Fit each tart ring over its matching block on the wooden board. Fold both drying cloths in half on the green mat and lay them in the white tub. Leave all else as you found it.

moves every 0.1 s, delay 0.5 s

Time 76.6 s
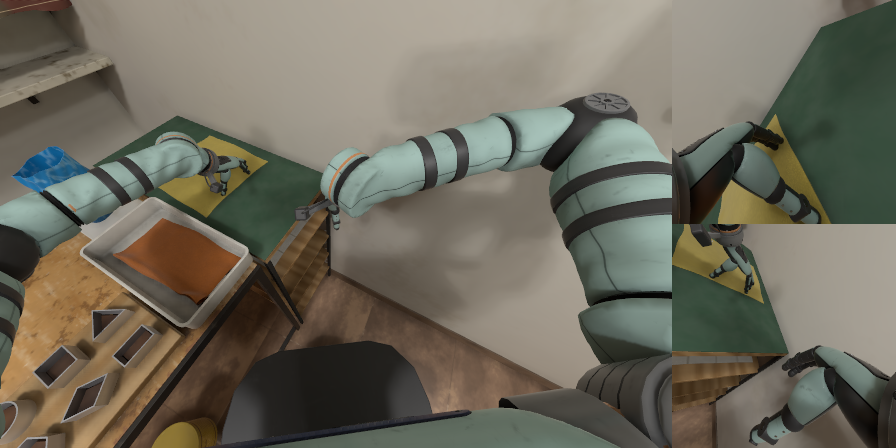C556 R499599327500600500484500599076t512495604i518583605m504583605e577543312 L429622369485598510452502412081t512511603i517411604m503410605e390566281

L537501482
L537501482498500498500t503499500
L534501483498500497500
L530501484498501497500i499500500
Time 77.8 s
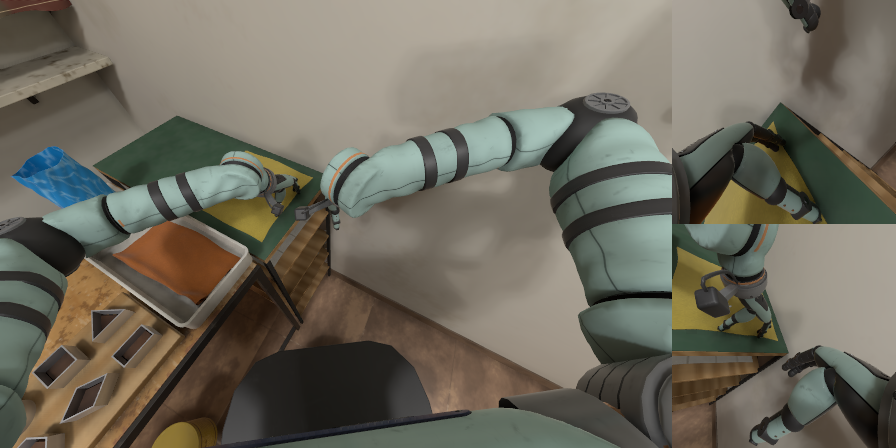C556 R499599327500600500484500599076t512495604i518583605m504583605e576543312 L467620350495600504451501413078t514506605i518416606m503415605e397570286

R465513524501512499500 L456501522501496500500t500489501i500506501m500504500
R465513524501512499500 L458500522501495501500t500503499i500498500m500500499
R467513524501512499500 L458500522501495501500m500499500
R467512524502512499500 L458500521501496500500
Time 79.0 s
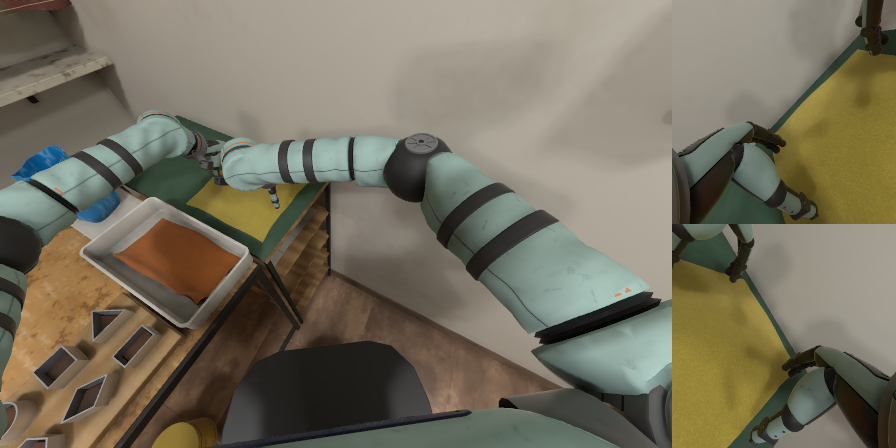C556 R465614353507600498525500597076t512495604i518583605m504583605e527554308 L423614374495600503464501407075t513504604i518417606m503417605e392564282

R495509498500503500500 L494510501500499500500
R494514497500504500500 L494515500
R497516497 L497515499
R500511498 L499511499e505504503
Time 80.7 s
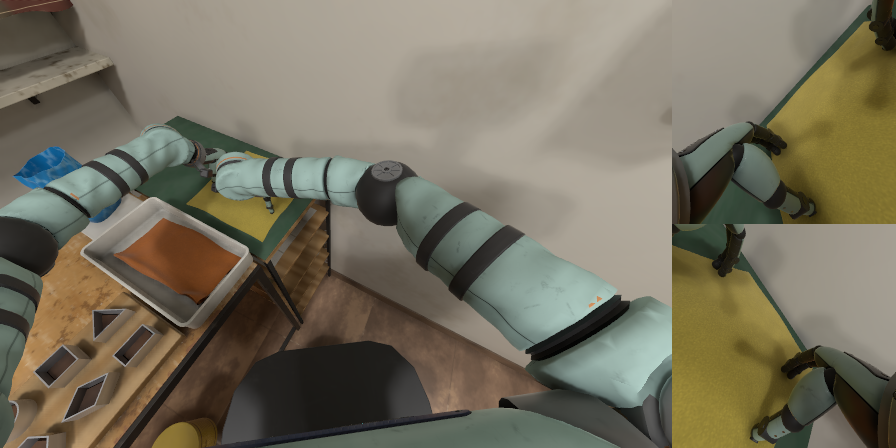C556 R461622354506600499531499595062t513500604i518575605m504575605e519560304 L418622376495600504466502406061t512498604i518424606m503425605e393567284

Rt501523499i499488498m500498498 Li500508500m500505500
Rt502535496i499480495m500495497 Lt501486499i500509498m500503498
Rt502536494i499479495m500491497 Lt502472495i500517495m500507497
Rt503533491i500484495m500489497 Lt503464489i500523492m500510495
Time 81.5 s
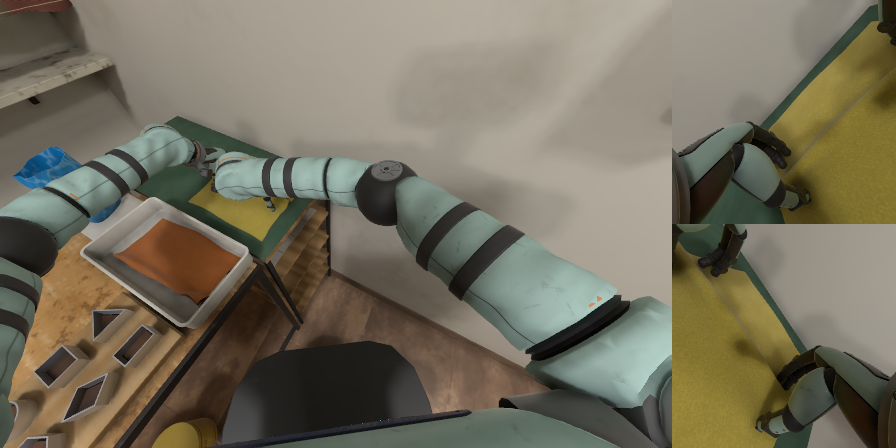C556 R461622354506600499531499595034t512510605i517556604m504556604e519560304 L418622377495600504466502406036t513490604i517437606m503446605e393567284

Rt501511496i499489497m500494500 Lt502484493m500508497
Rt501506498i500492498m500496500 Lt501489496i501509497m500507498
Rt500503499i500494499m501497500 Lt500494499i500506499m499505500
Rt500502500i500495500m501498501 Lt499497500i500504500
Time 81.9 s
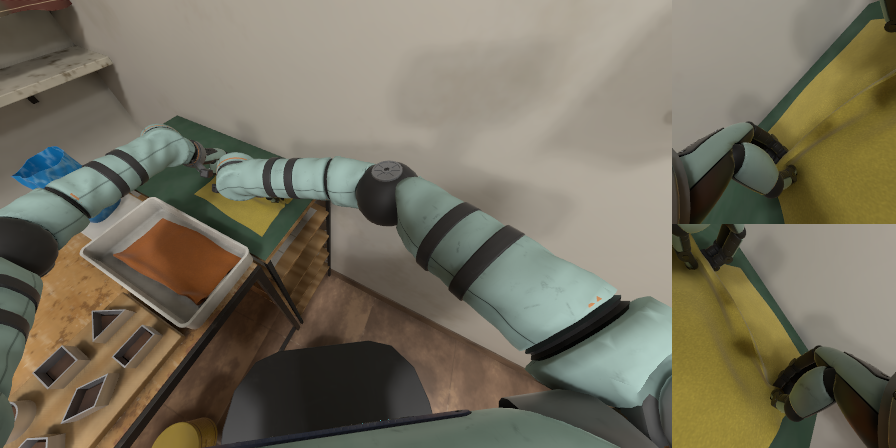C556 R461622354506600500531498595000t514533601i518545602m504542602e519560303 L418622376495600504466502406000t514466600i517453602m504455602e393567283

Rt499501501i500497500m500498501 Lt499498500i500503500
Rt499500501i500498500 Lt499499500i500502500m500504499
Lt499500500i500501500
Rt499500500i500498500 L501500499t499500500i500500501m501502500
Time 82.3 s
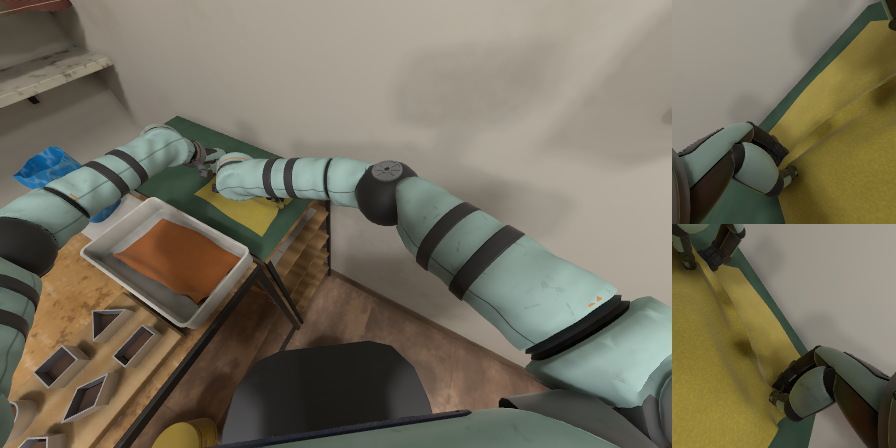C556 R461622354507600500531498595000t514532602i517543603m503539603e519560303 L418622376495600504466502406000t514467601i517454603m504457604e393567283

Rt499499500m500499500 Lt499500500
Ri500499500 Lt499500500i500499500
Lt499500501i500499500m500501500
Rt499503499i500497499m500498499 Lt500497499i500501499m500502499
R500500498t500509497i499493497m501496498 L501499499t500491497i500505498m500504498
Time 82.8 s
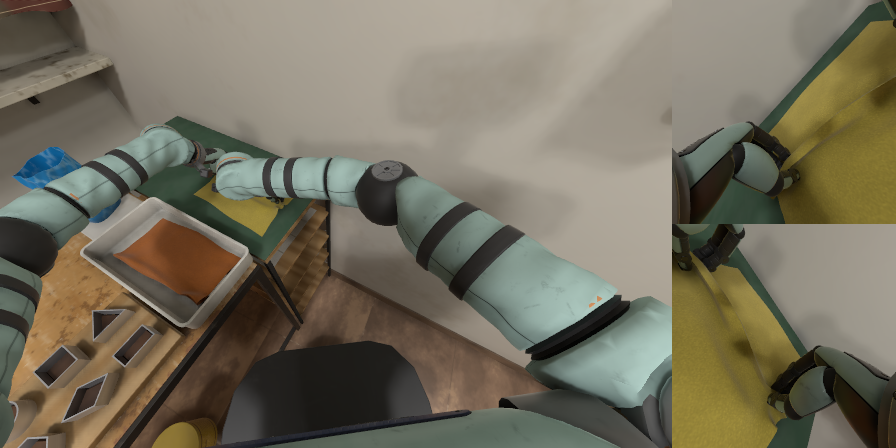C556 R461622354507600500531498595000t514530604i518542604m503538605e519560303 L418622376495600504466502406000t514470603i517455604m503459605e393567283

R500499498t501516494i499489495m501494497 Lt501484494i499510496m500506497
Rt501516494i499489495 Lt501484494m500507497
hold
Lt501484494i500509496
R502496498t500516494 L501495499t501483494i500510496m502506497
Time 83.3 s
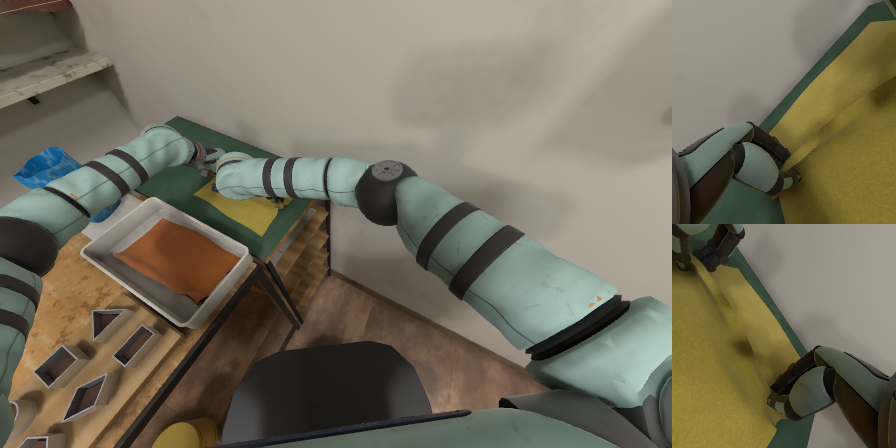C556 R461622354507600500531498595000t514529604i518541605m503537605e519560303 L418622376495600504466502406001t514471604i517455604m504460605e393567283

R501490498 L501490498
R501485499i497489495 L501485498m502507497
R502483499t500516494 L501483499
R502486499 L501486499t501483493m501508496
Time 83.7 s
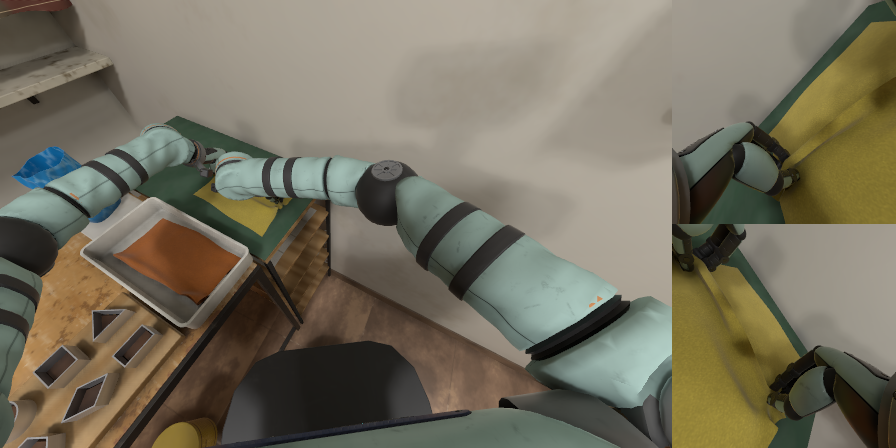C556 R461622354507600500531498595000t515530603i519540605m504537605e519560303 L418622376495600504466502406000t513470603i516456604m502461605e393567283

R502493498 L501492499i500511496
Rt500518494
hold
Ri496489495
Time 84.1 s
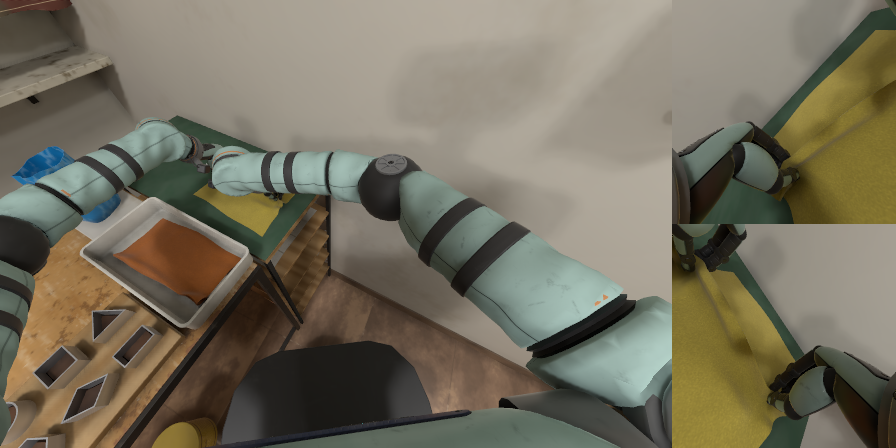C556 R461618354507600500531498595000t515530603i520540605m504537605e520558304 L419618376495600504466502406000t513469604i516456604m503461605e392565283

Rt500518493 Lt501482493
Ri496487494
R502498498 L501498498
hold
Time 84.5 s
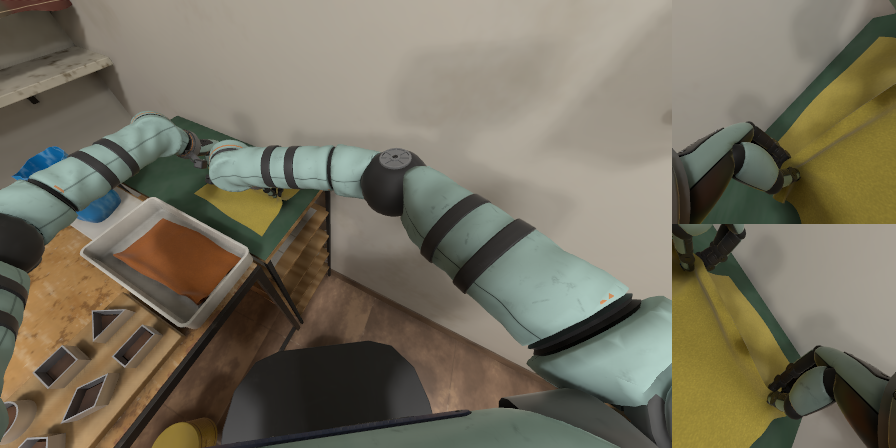C556 R461615354506600500531498595000t515530604i521540605m504537605e521557305 L418615376495600504466502406000t514469604i516457605m506462606e392564283

hold
hold
R503492501500500501500 L503492502
R505485505500499501500 L505484505
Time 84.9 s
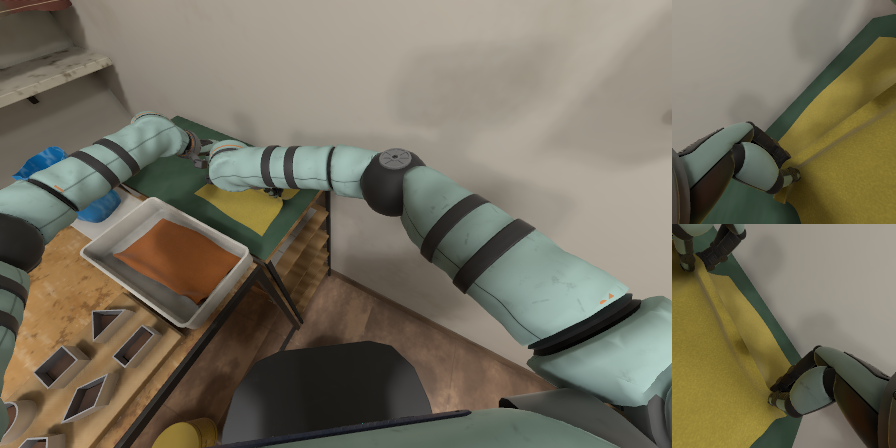C556 R461615353506600500531498595000t514531604i518540605m504537605e520557305 L418615376495600504466502406000t514470604i516457605m506462606e392564283

R508479510500498501500 L508478510499500499500
R510474515500497502500 L510475515498500498500
R511472517500497502500 L511472517
R511472518500497502500 L511472517500500499500
R511472518501497502500 L510472518499500499500
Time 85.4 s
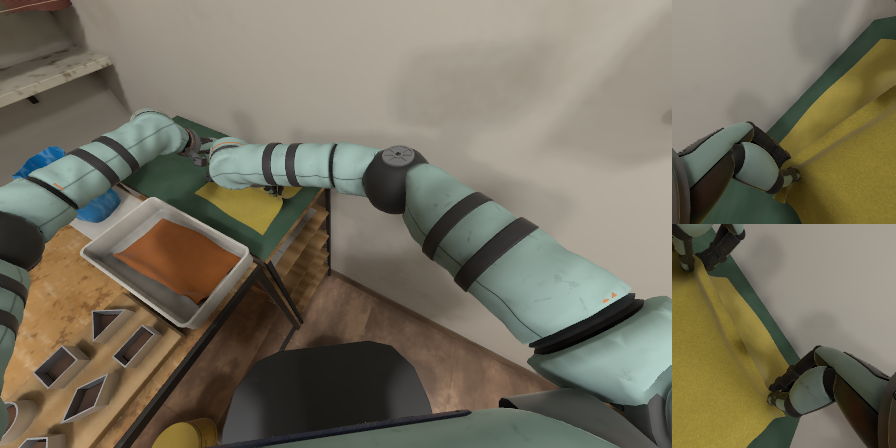C556 R462612355506600500530499595000t514531604i519539605m504537605e522555306 L419612378495600504466502406000t514470604i516457605m506462606e393562284

R510473516501497502500 L510472517499500499500
R509476514500497502500 L510475514500500499500
R508480511500498502500 L509480510500500499500
R505489505 L505489504
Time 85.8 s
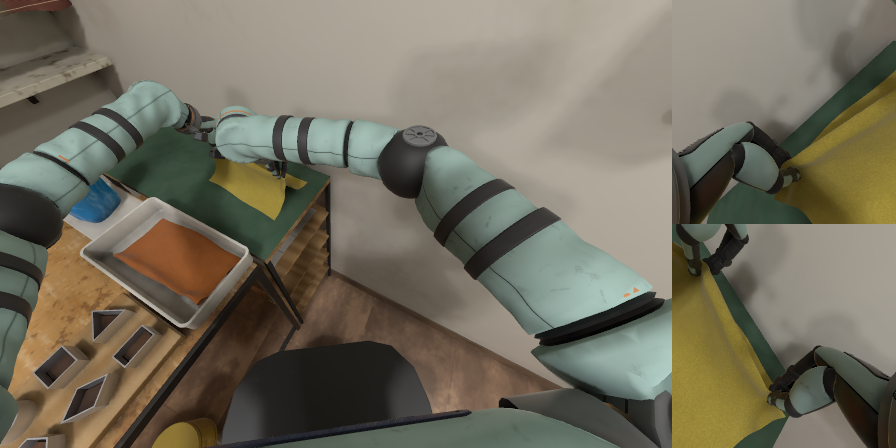C556 R466601362503600500526500597000t514531604i519539605m504537605e527549309 L423601385498600502465501406000t514470604i516457605m506462606e401557291

R502496500 L502496499
L501497498
hold
R502498499
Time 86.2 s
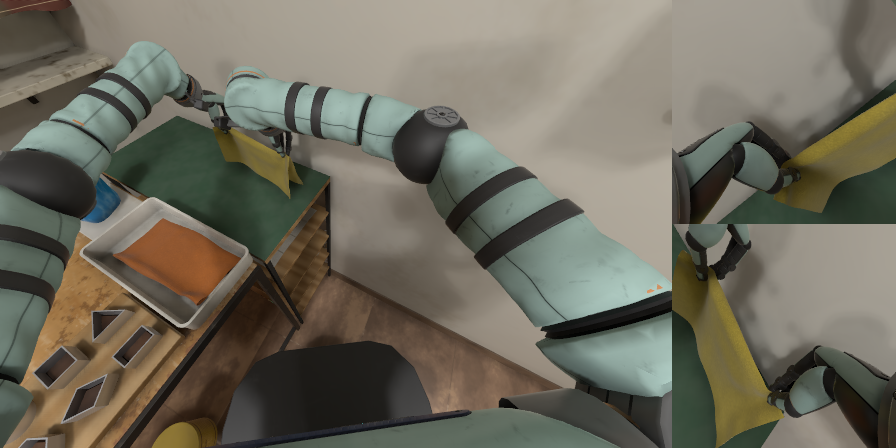C556 R469592369501600500522500598000t514531604i519539605m504537605e530546310 L427592392500600500465500406000t514470604i516457605m506462606e411552297

hold
hold
L502498496
L502498495
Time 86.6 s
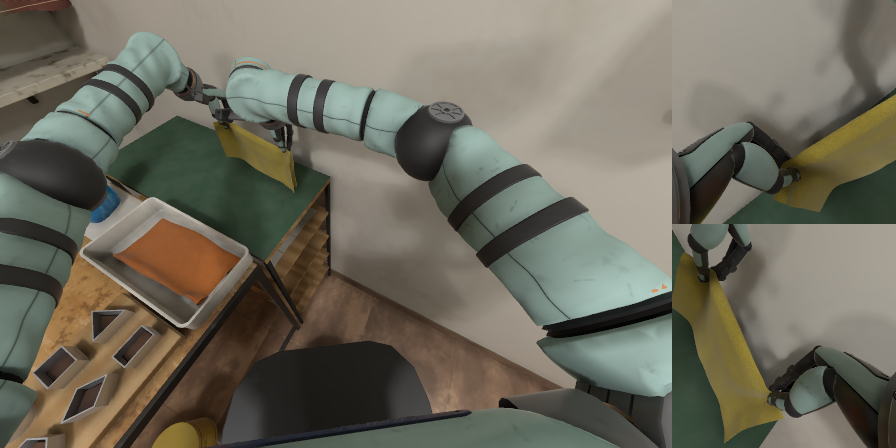C556 R469590370500600500522500598000t514531604i519539605m504537605e531545310 L427591393500600500465500406000t514470604i516457605m506462606e415550299

hold
hold
hold
hold
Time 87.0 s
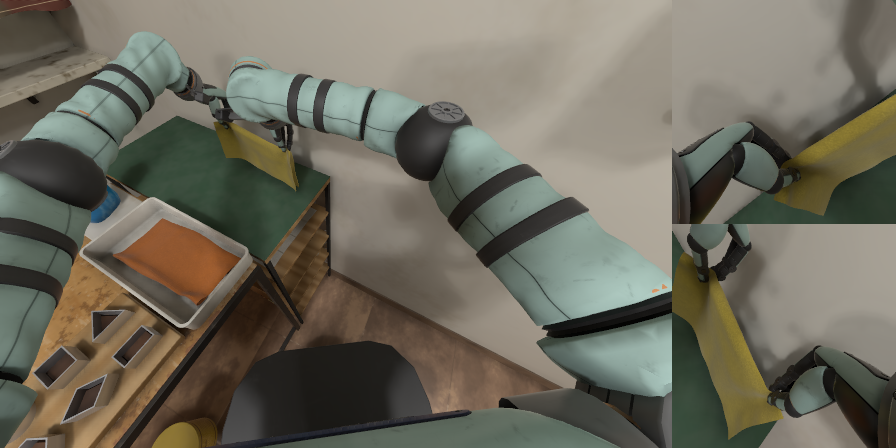C556 R469590370500600500522500598000t514531604i519539605m504537605e531545310 L428591393500600500465500406000t514470604i516457605m506462606e415550298

hold
L501498497
hold
hold
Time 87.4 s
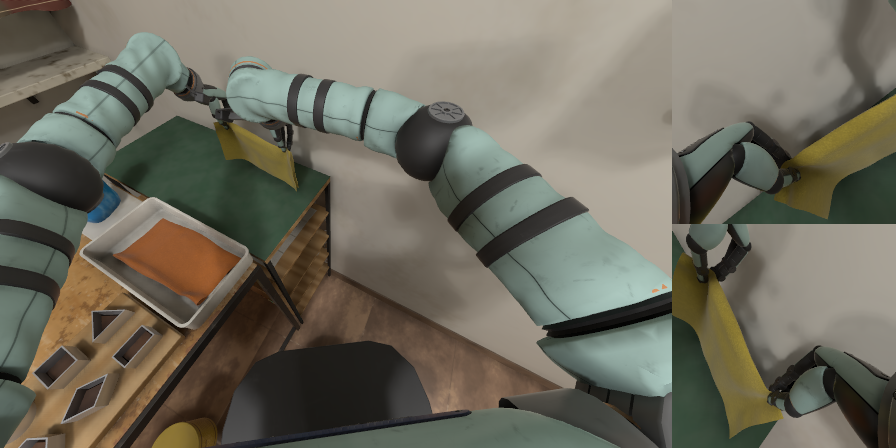C556 R469590370500600500522500598000t514531604i519539605m504537605e531545310 L428591393500600500465500406000t514470604i516457605m506462606e414550298

hold
hold
hold
hold
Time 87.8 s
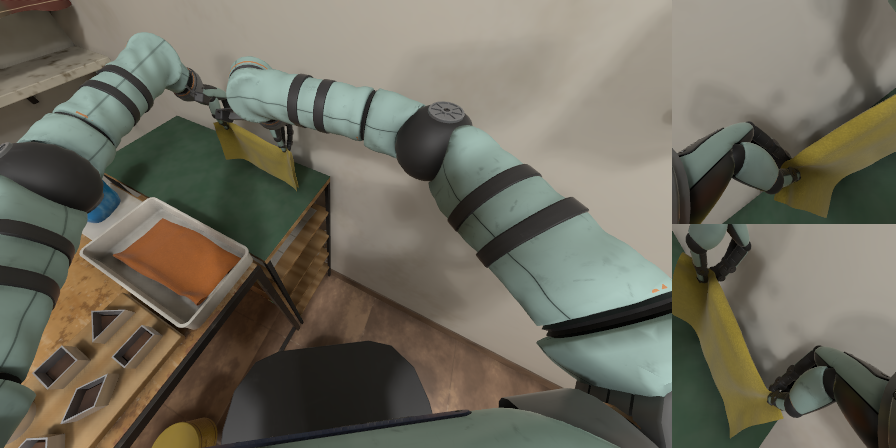C556 R469590370500600500522500598000t514531604i519539605m504537605e531545310 L428591393500600500465500406000t514470604i516457605m506462606e414550298

hold
R497505490 L497505489
R492512481e498504498 L492511481
R489515476 L488515475
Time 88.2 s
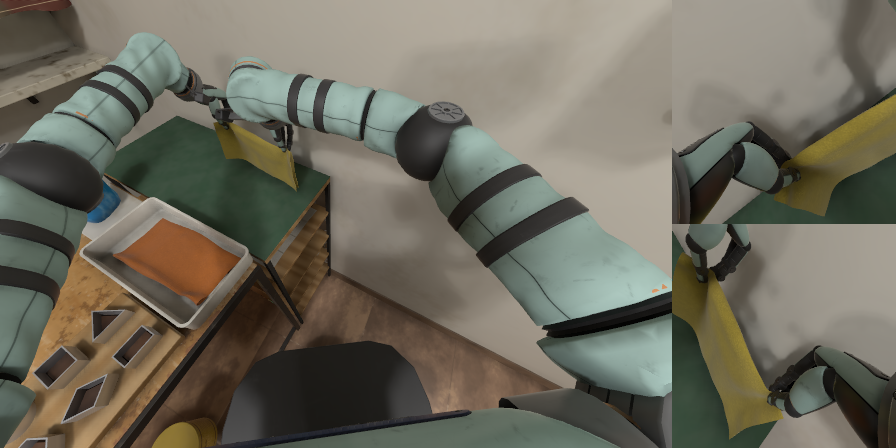C556 R469590370500600500522500598000t514531604i519539605m504537605e531545310 L428591393500600500465500406000t514470604i516457605m506462606e414550298

R488517473 L487517472
R487518472 L488519472
R488518473 L488519473e475508480
R489518474 L488518473
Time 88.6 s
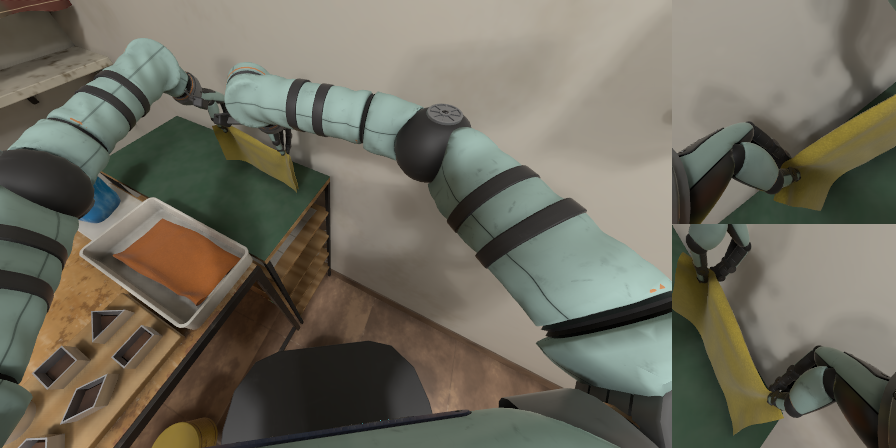C556 R468593367500600500522500598000t514531604i519539605m504537605e530545310 L426593390500600500465500406000t514470604i516457605m506462606e410552296

R488518474 L488518472
R487518473 L487518472
R488518473 L486519473
R488518473 L487519473
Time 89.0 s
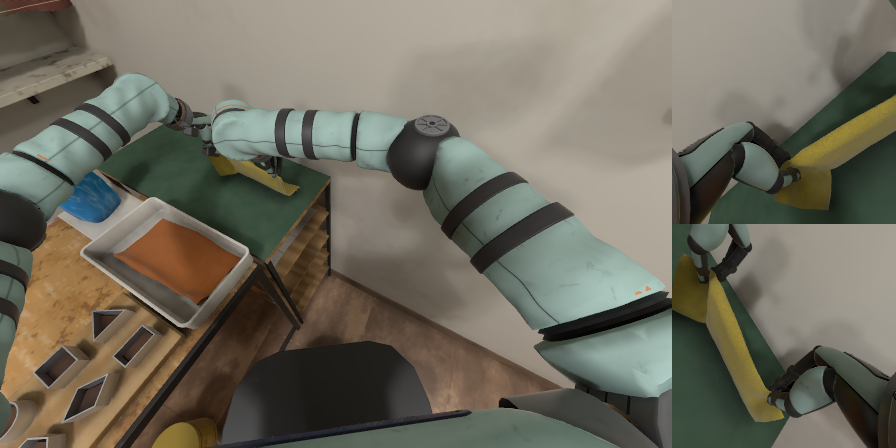C556 R462601356500600501522499598000t514531604i519539605m504537605e529548309 L421601379499600501465500406000t514470604i516457605m506462606e396558287

R488518474 L488518474
R489516476 L489516476
R491512480 L491513480
R496506488t500510496i498497498m499503499 L495506488t500490496i501503497m498499498
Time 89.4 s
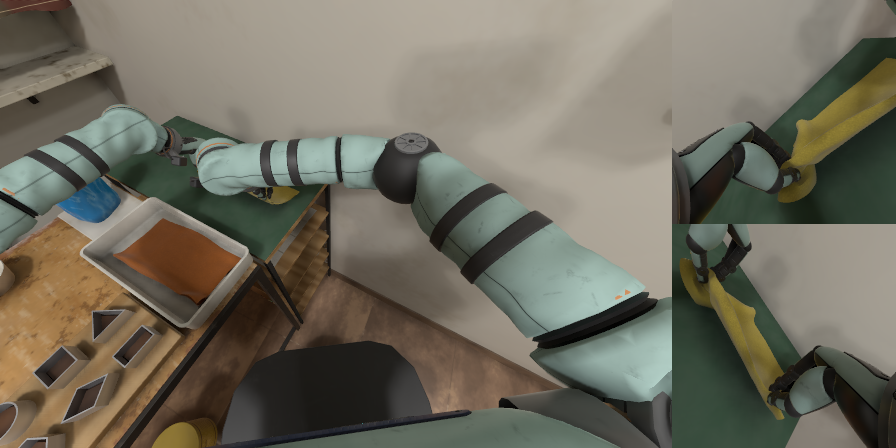C556 R456610345500600500522500598000t514531604i519539605m504537605e524553307 L414610367500600501465501406000t514470604i516457605m506462606e385560277

R500501495t499494499i500512501m499519502 L499500495t499506500i501488501m498487501
R501498498t499483500i500524501m499526501 L501498498t498516501i501480501m499477501
R501497498t499481501i499521500m500520500 L501497498t498520501i501478501m499478500
R501497498i499517500m500514499 Lt499514501i501487500m499485499
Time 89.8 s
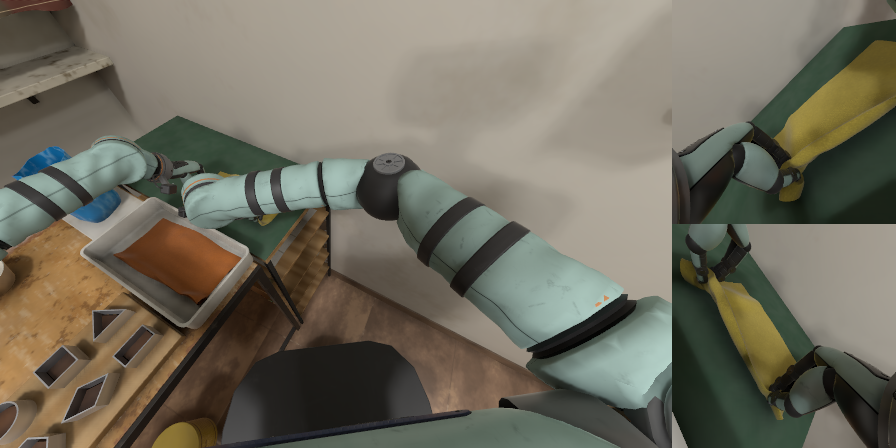C556 R450618334500600500522500598000t514531604i519539605m504537605e519558304 L409619357500600500465500406000t514470604i516457605m506462606e378563267

R500496497t500494500i499507499m500506499 L500496497t500506500m499492499
R499491496500500498500 L500491496501501501500i500499500
R499486496501500497500e492489497 L500485495502501503500
R499483495501500496500e490483496 L499482495503500503500
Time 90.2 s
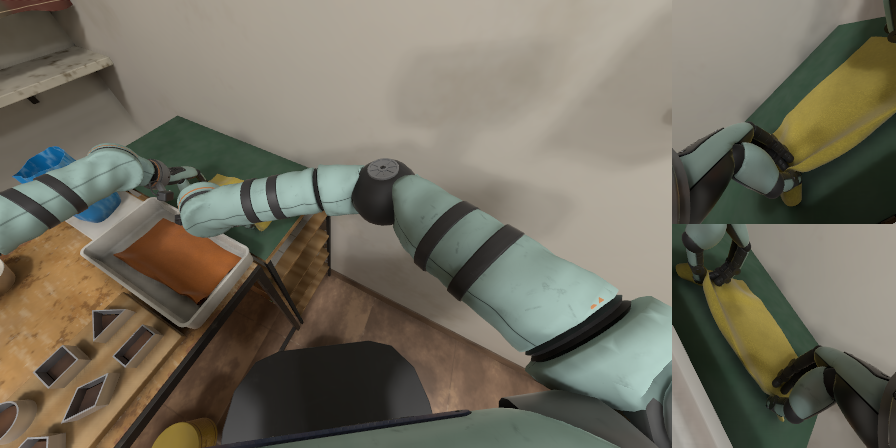C556 R449620332500600500522500598022t513522604i519555606m503557606e517559302 L407620355500600500465500406021t513478604i517443606m504446606e376563265

R499483495501500496500e490483495 L500483495503500503500
R500489496e494490497 L500490496
R501496498500500499500e497498498 L501496498
hold
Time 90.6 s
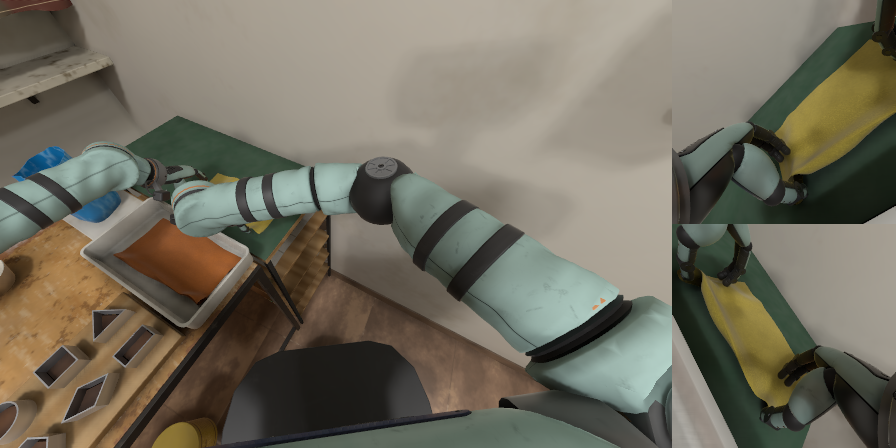C556 R449617331502600500522499598040t513513604i518566605m503565605e516558302 L407617354499600501465501406040t512487605i518434605m503434605e375562264

hold
hold
hold
L501498499
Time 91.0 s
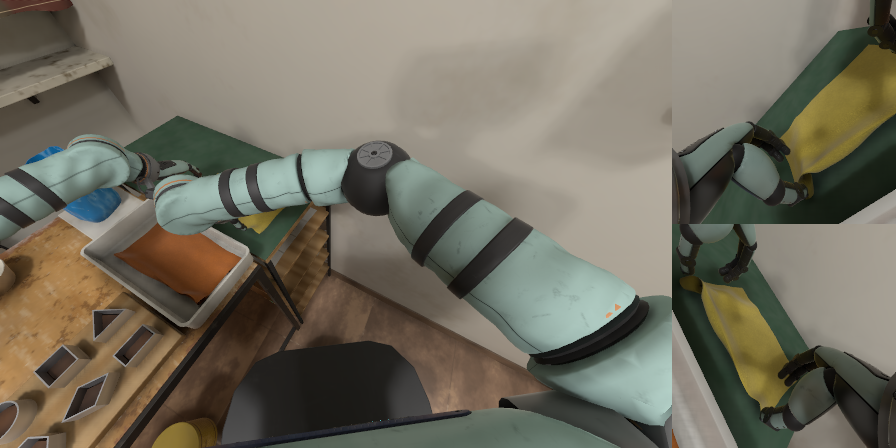C556 R448612330506600502522497598040t513513604i518566605m503565605e513551301 L406612353495600504465502406040t512487605i518434606m503434605e373558262

L501498501
hold
hold
hold
R501503499 L509503495
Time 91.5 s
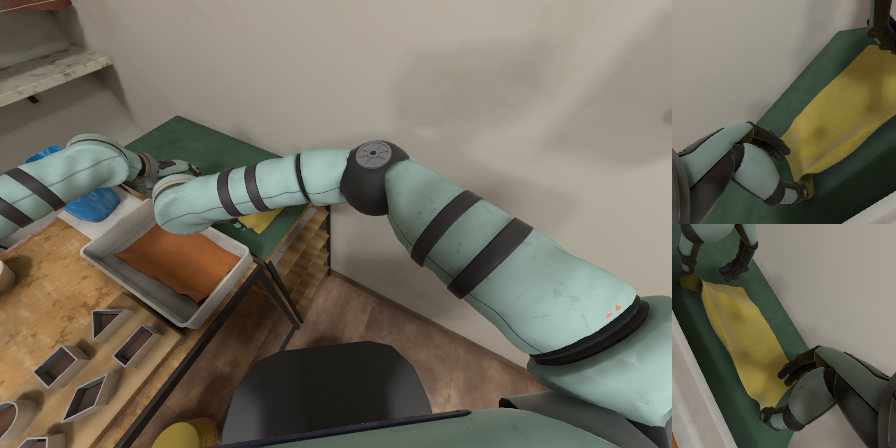C556 R448612330507600501522497598040t513513604i518566605m503565605e513551301 L406612352495600504465502406040t512487605i518434606m503434605e373558261

R501509500 L517509492
R501512501 L517512492
R502513501 L514513494
R502514499 L508513496
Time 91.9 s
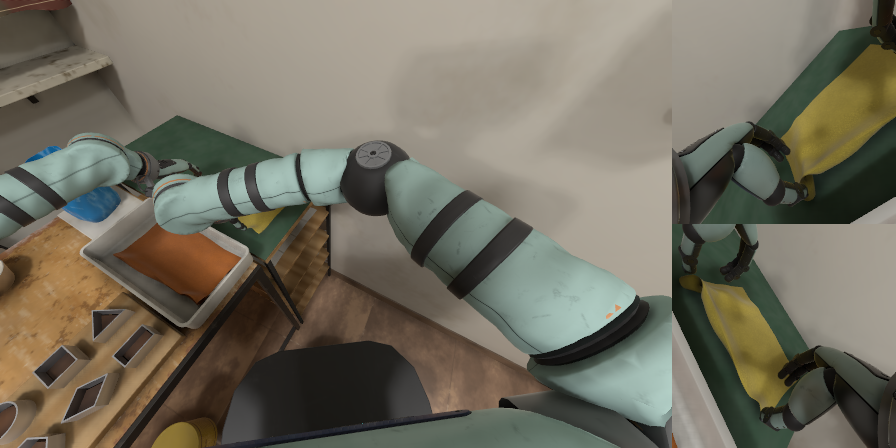C556 R448612330507600501522497598040t513513604i518566605m503565605e513551301 L406612353495600504465502406040t512487605i518434606m503434605e374558262

R501512499 L503512498
R501507499 L501507499
hold
hold
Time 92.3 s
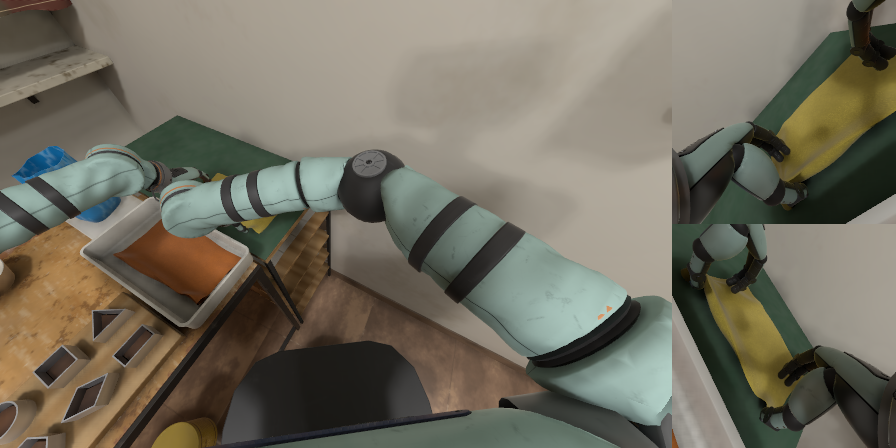C556 R448618331507600501522497598040t513513604i518566605m503565605e512555300 L413618350495600504465502406040t512487605i518434606m503434605e374561262

Rt500503500i500498500m500498500 L501499499t500496500i500503500m500503500
Rt500509500i500492500m500492500 Lt500491500i500509500m500508500
Rt500512500i500489500m500489500 Lt500487500i500512500m500512500
Rt500512500i500489500m500490500 Lt500497500i500504500m500501500
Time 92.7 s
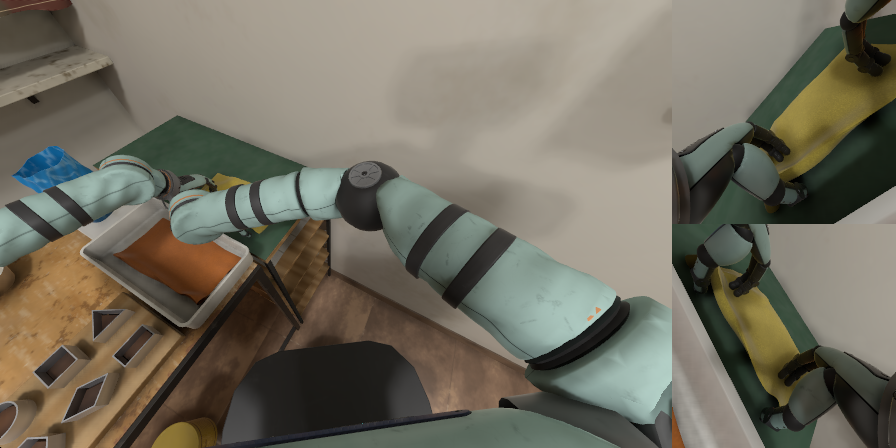C556 R448622331507600501522497598040t513513604i518566605m503565605e512557299 L413621350495600504465502407040t513487605i518434605m503434605e375563262

Rt500504500i500496500m500495500 Lt501487497i500510498m500504499
Rt500503500i500495500m500497500 Lt503476491i499518494m500508497
Rt500499500i500499500m501500500 Lt504470487i499522492m500512496
Rt501512497i500492498m500496499 Lm501510497
Rt502524491i499483494m500492497 Li500513495
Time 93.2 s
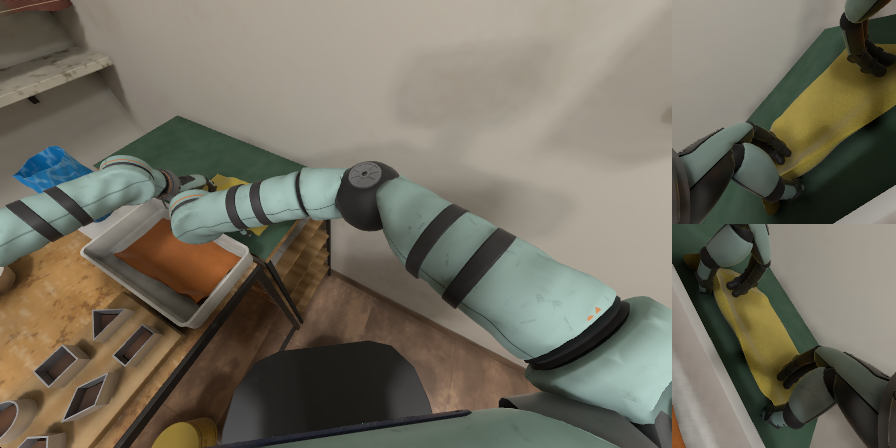C556 R448622331507600501522497598030t513517604i518560605m503559605e512557299 L413621350495600504465503406027t513480605i518439606m503441605e374563262

Rt503529487i499479492m500489496 Lt502484492
Ri499485494 Lt502487494i500512496
Rt502514494i500489496 Lt501491497i500509497m499501500
Rt502510496i500491497m501496499 Lt500496499i500506498m499500501
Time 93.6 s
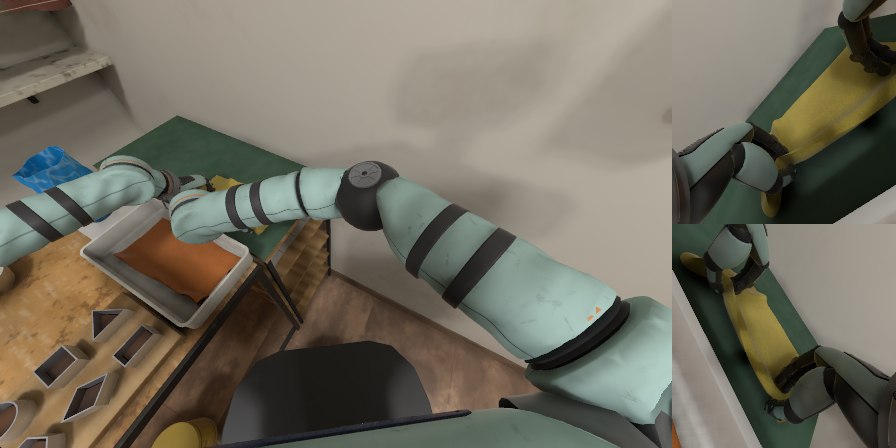C556 R448621331507600502522497598020t513523604i518557606m503553605e512557299 L413622350495600504465502406000t514463600i517452603m503450603e374563262

Rt501506498i500493498m501497499 Lt500499500i501504499
Rt500502500i500495499m500498500 Lt500501501i501503500m500499501
Rt500500501i500497500 Lt500503501i500501500m500498501
Rt500498501i500499500m500499500 Lt500503501
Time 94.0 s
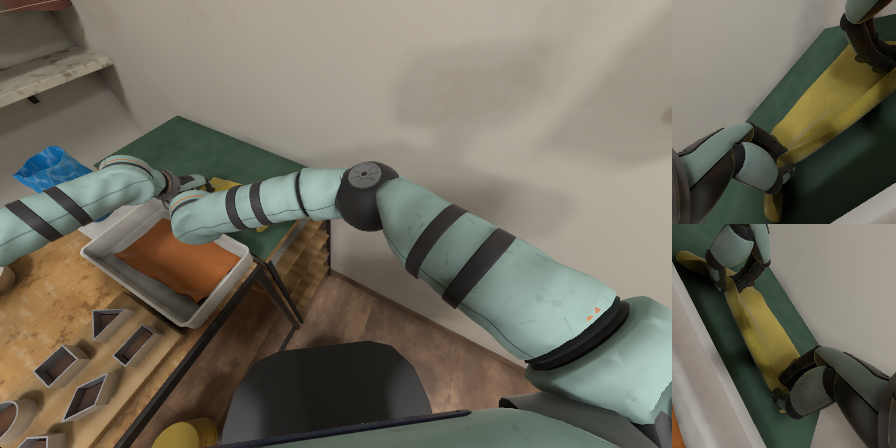C556 R448622331507600501522497598000t514536601i517548603m503547604e512557299 L413621350495600504465502406000t514462601i517451604m504453602e375563262

Rt499498501m500499500 Lt499503501i500499500m500499501
R501499499t500504499i500496499m500497499 Lt500497500i500502500m500501501
R501498499t501510496i499492497m500495498 L501497499t501490497i500506498m500503499
Rt501513495i499491497 Lt502486495i500509497m500504498
Lt501487495m500504498
Rm501495498
Rt501513495i500491496 Li499510496m500503499
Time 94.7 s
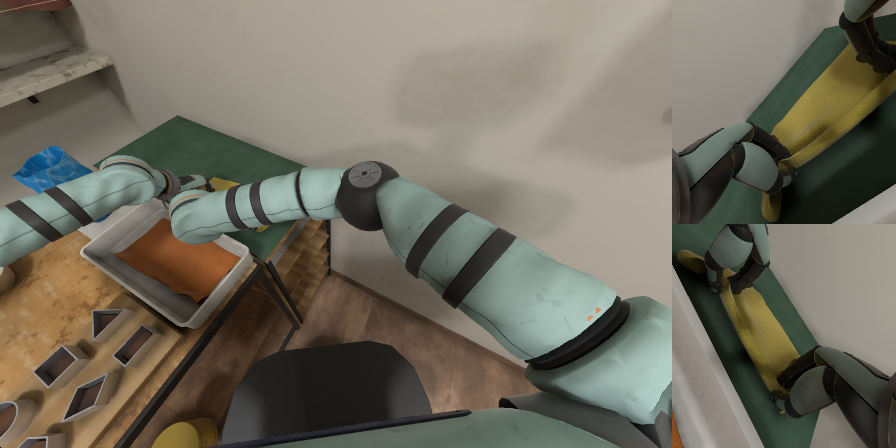C556 R448622331507600501522497598000t513534603i518547604m503546604e512557299 L413622350495600504465502406002t513467603i517453604m503451605e375563262

R502496499 L501496499t501488494
R501492499 L501492499
R501489499 L501489499
R502489498i499490496 L501488499
R502492498 L501491499
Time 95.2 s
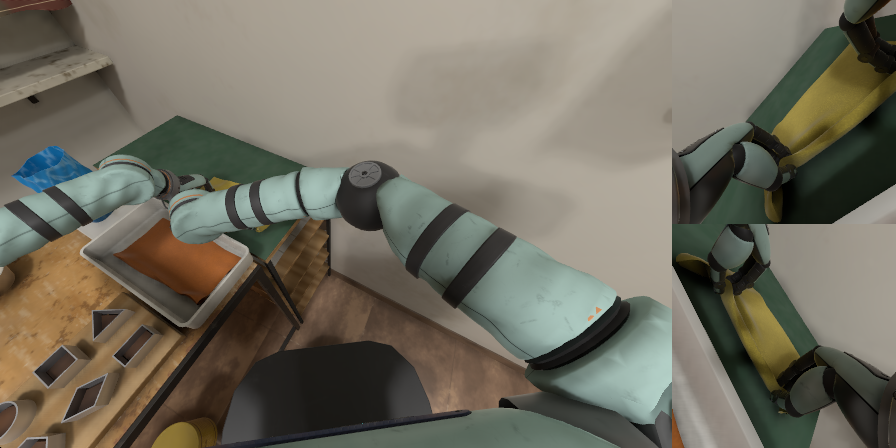C556 R448621331507600501522497598000t513534603i517546604m504546604e512557299 L413621350495600504465502406000t513464603i518453604m503454603e375563262

hold
Rm500494498
R501498499t501514494
hold
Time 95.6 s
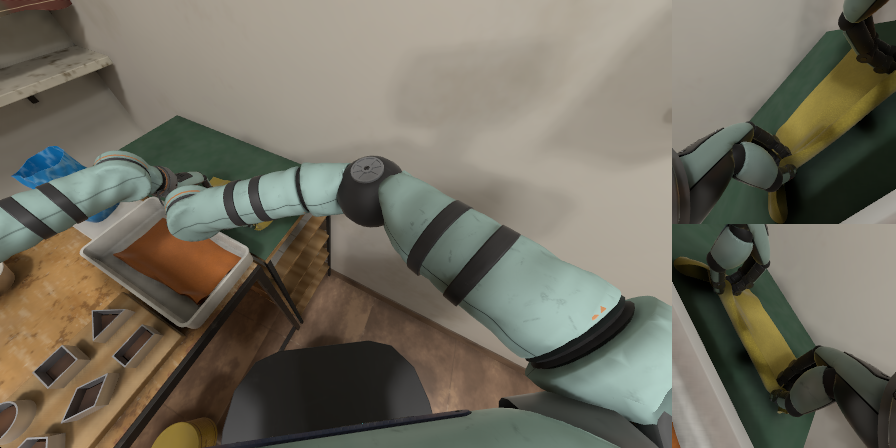C556 R448618331507600501522497598000t514535603i518546604m504546604e512555300 L413618350495600504465502406000t513464602i518453604m503455603e374562262

hold
hold
hold
hold
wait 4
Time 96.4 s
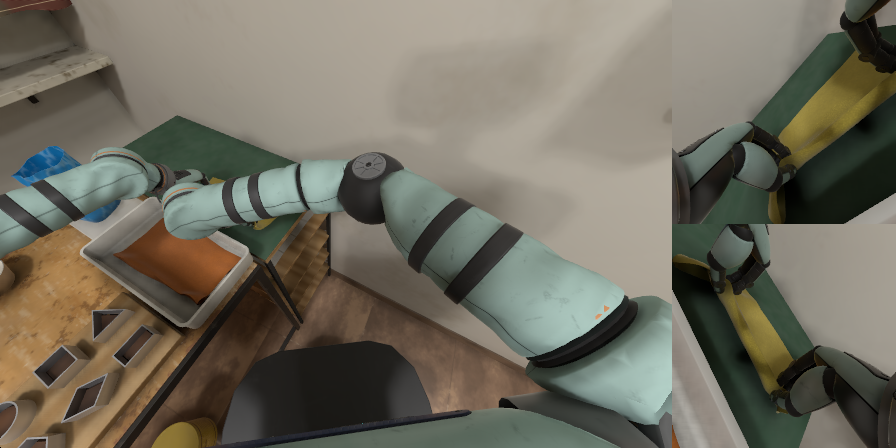C556 R448617331507600501522497598000t513534603i517546604m504545605e513554300 L413617350495600504465502406000t513464602i518453604m503455603e374561262

R501491499500497502500 L501491499
R501483498500493504500 L501482498500500499500
R501475497500489506500 L500474497499500498500
R500469496500485508500 L500469497498501499500
R499467496499484509500 L499467496498501499500
R498467495498484508500 L498467494498500498500
R495469490498484508500 L495469489498500498500
R492473484498485508500 L492473483
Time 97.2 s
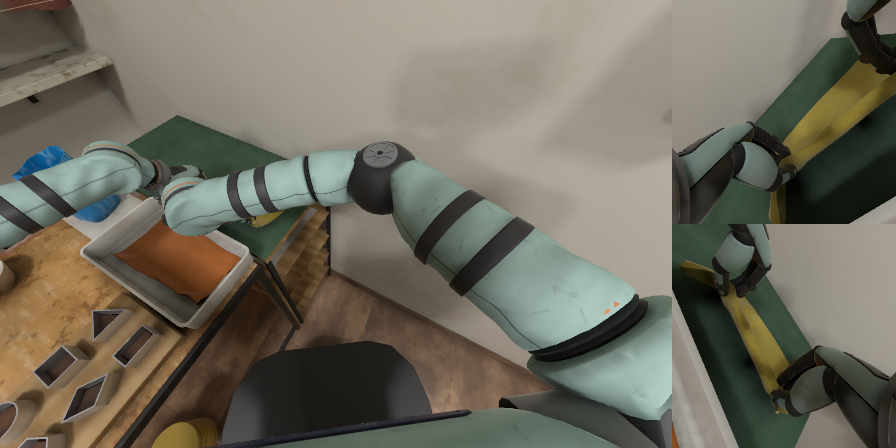C556 R448613330502600502515498599000t513534603i517546604m504545605e516552302 L413612349497600504465502406000t513464602i518453604m503455603e374559261

R489480477498487507500 L488480476499500499500
R486487471498490505500 L485487471
R485496469498492504500e491500496 L484496469
R485504470499494503500 L485504469
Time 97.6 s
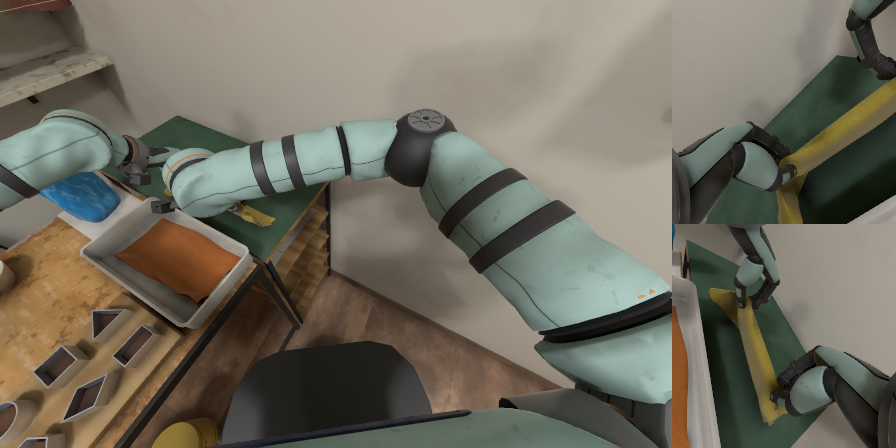C556 R445597328488599499487499599000t513534603i517546604m504545605e528545309 L411597346499600501464500407000t513464602i518453604m503455603e371550258

R487512473499496502500 L486512473
R489517476499497502500 L488517476
R490519478499498502500 L489519478
R490520478500498501500 L490520478
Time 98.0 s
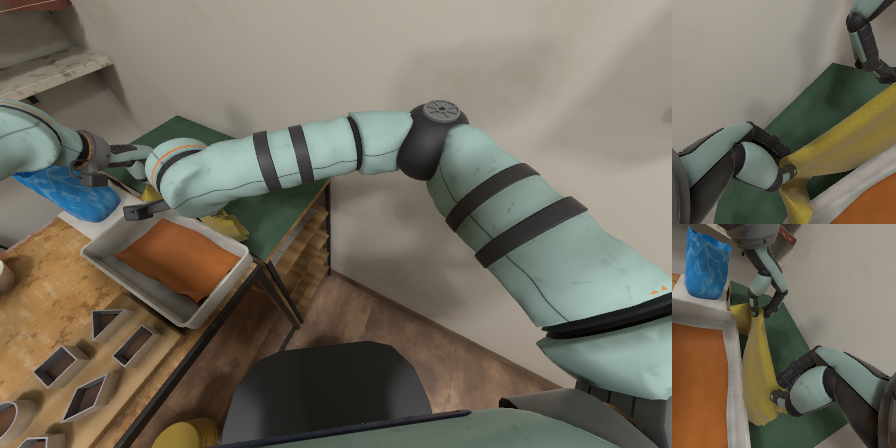C556 R439592318481598494472500596000t513534603i517546604m504545605e529544310 L405592337500600500464500407000t513464602i518453604m503455603e368544249

R490520478500498501500 L490519478
R490519478500498502500 L489519478
R490519479500498501500e484503490 L490520478
R490519479499498501500e483499489 L490520478
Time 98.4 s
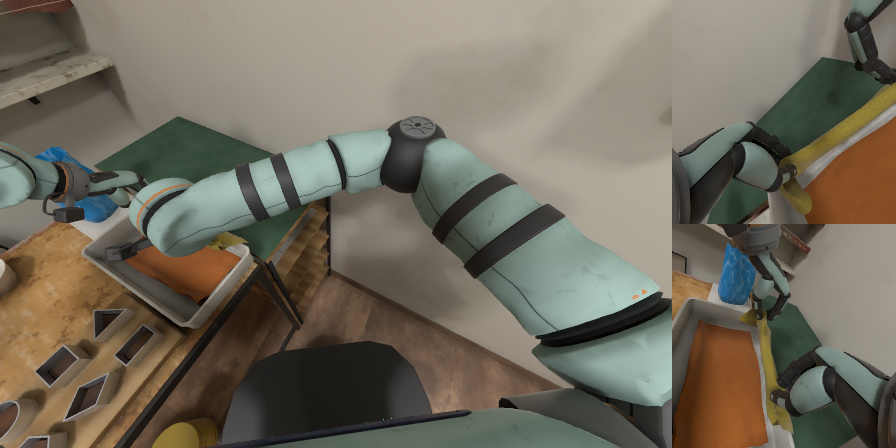C556 R433598307478597492466500594000t513534603i517546604m504545605e524547308 L399598326500600500464500407000t513463602i518453604m503455603e366538238

R491518481e485506489 L490517480
R493514483500499501500 L493514483t502488495
R497507489t501506498i500497499m500501499 L497507490t501496499i499503499m500497501
R500500496t500491501i500510501m499512501 L500500496t500511502i499491501m500487502
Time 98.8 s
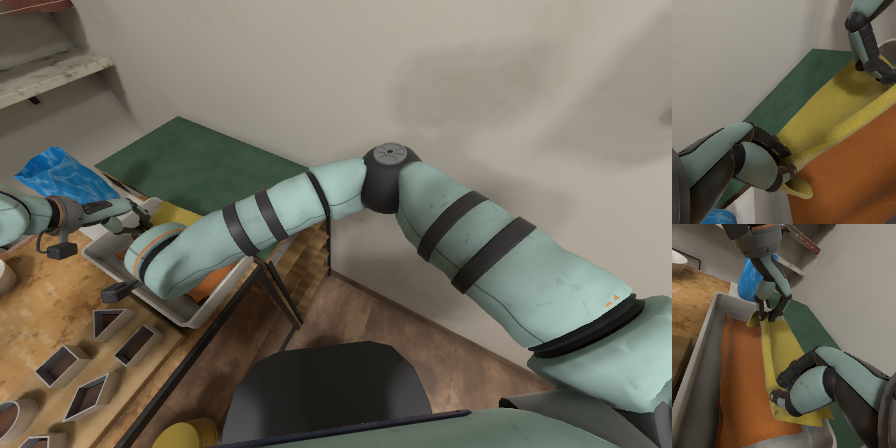C556 R428608297477597491463500593000t513534603i517546604m504545605e518554304 L394608316500600500464500407000t513463602i518453604m503455603e366534231

R501497498t499480502i500518501m500518501 L501498498t500522502i499483501m500481502
R500496498t499478501i500519500m500516500 L501496498t500524502i500482501m500483501
R500490498t499485501i500511500m500511500 L501490498t500515500i500489500
R501483498e499485501 L501483499t500507500
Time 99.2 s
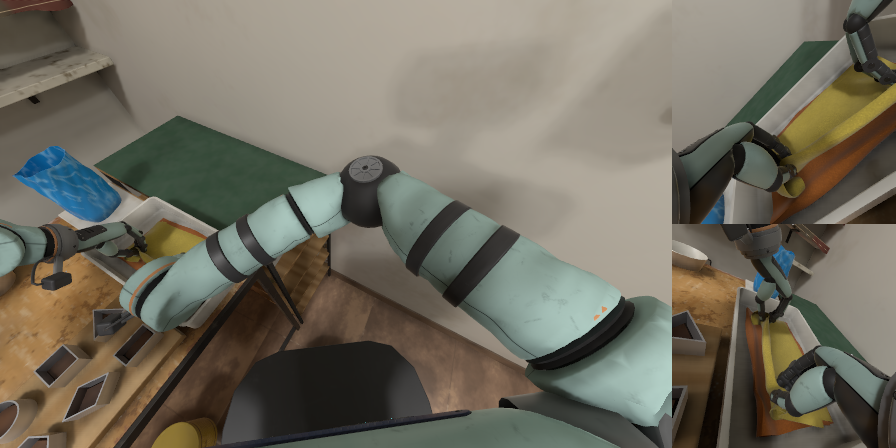C556 R424615290476597490462500592000t513534603i517546604m504545605e512555300 L390615308500600500464500407000t513464602i518453604m503455603e366532228

R501480499t500498500m500502500e499482501 L501480499t500502500
R501480499e500487501 L501480499
R502487499500499500500e501493501 L502487500
L502495500
